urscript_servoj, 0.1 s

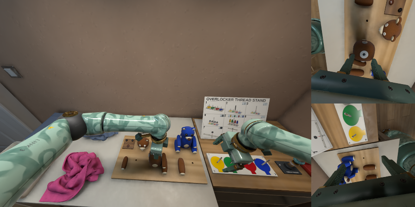R joints 56 71 -67 126 97 -89 -11, 381 -282 180, 13 15 -98, -99 -1 -13, 106. L joints 78 13 -95 96 103 -102 20, 407 8 141, 1 3 -100, 99 -12 1, 50. Torso joints 369. Base. Camera 141 4 658, 79 4 -62, 5 -100 0
servoj([0.9745, 1.2322, -1.1620, 2.1982, 1.6899, -1.5454, -0.2001]) # right
rq_move(10) # right
servoj([1.3596, 0.2259, -1.6552, 1.6713, 1.7951, -1.7839, 0.3406]) # left
rq_move(140) # left
set_torso([0.369])
set_base([0.000, 0.000, 0.0000])

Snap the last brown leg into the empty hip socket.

servoj([1.3736, 0.1618, -1.6701, 1.6354, 1.8078, -1.8318, 0.2376]) # left
rq_move(141) # left
